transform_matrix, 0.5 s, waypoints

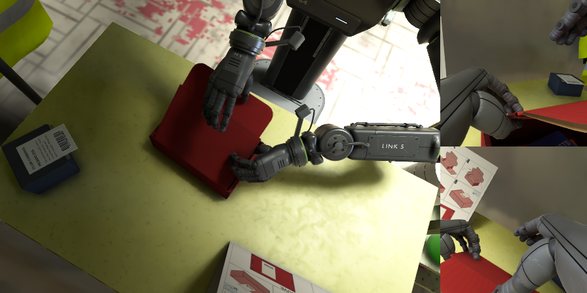R 531 -45 225, 26 21 -94, 96 -6 26, 81, tips 12 -9 103, 18 89 104, 3 89 105, -10 90 102, -24 88 86. L 577 0 135, 10 -80 -59, -96 8 -28, 4, tips 8 -30 103, 16 -41 102, 2 -51 105, -9 -54 101, -23 -54 92. Base. Camera 786 29 730, -33 -11 -94, -51 86 8
right matrix: 0.006 0.965 0.263 0.531 0.976 -0.063 0.207 -0.045 0.217 0.255 -0.942 0.225; gripper: 0.081; thumb: 0.012 -0.009 0.103; index: 0.018 0.089 0.104; middle: 0.003 0.089 0.105; ring: -0.010 0.090 0.102; little: -0.024 0.088 0.086
left matrix: -0.269 -0.957 0.105 0.577 -0.596 0.080 -0.799 0.000 0.757 -0.277 -0.592 0.135; gripper: 0.004; thumb: 0.008 -0.030 0.103; index: 0.016 -0.041 0.102; middle: 0.002 -0.051 0.105; ring: -0.009 -0.054 0.101; little: -0.023 -0.054 0.092
base: 0.000 0.000 0.000

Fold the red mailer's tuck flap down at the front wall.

right matrix: -0.016 0.919 0.395 0.535 0.979 -0.067 0.195 -0.042 0.205 0.389 -0.898 0.170; thumb: 0.013 -0.011 0.103; little: -0.023 0.088 0.086
left matrix: -0.241 -0.967 0.084 0.579 -0.600 0.081 -0.796 -0.001 0.763 -0.242 -0.599 0.126; gripper: 0.000; thumb: 0.019 -0.069 0.078; index: 0.016 -0.029 0.095; middle: 0.004 -0.037 0.099; ring: -0.010 -0.050 0.100; little: -0.023 -0.052 0.092
